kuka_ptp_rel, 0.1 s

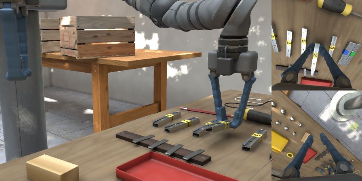R joints 70 17 -73 84 112 -122 31, 560 -38 895, 0 0 -100, -96 28 0, 28. L joints 47 33 -35 58 82 -115 -18, 615 412 758, -4 4 -100, 90 43 -1, 17. Camera 1162 -73 971, -89 40 -20, 41 91 -1

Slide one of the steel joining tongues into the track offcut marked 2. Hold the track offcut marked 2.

L: PTP_REL {A1 0.46, A2 -0.84, A3 -1.14, A4 -1.05, A5 -1.48, A6 -0.30, A7 0.83}
L: GRIP(0.2)
